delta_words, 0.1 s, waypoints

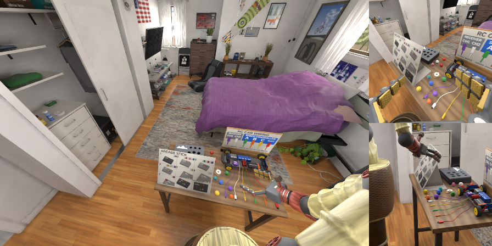R 372 723 338, -49 54 68, 82 3 56, 132. Base. Camera 1021, 0 65 76, 100 0 0

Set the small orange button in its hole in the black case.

R right 0 tipaway 0 B500456549
